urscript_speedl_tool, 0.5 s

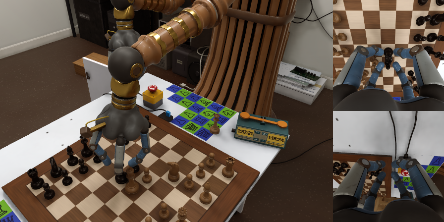R -143 514 909, 3 97 -22, 100 -2 7, 31, tips 0 -26 179, 25 0 179, 0 25 179, -25 0 179. L -130 555 512, -14 98 -12, -99 -15 -6, 45, tips 0 33 179, 32 0 179, 0 -32 179, -32 0 178. Camera 653, 0 60 80, 100 0 0

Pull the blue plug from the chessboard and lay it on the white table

speedl(in_tool([-0.015, 0.026, 0.008, -0.01, 0.05, 0.00]), a=5) # right
rq_move(214) # right
set_thumb([0.000, 0.000, 0.000]) # right
set_index([0.000, 0.000, 0.000]) # right
set_middle([0.000, 0.000, 0.000]) # right
set_ring([0.000, 0.000, 0.000]) # right
speedl(in_tool([0.008, 0.009, -0.055, 0.00, 0.00, 0.00]), a=5) # left
rq_move(194) # left
set_thumb([0.000, 0.000, 0.000]) # left
set_index([0.000, 0.000, 0.000]) # left
set_middle([0.000, 0.000, 0.000]) # left
set_ring([0.000, 0.000, 0.000]) # left
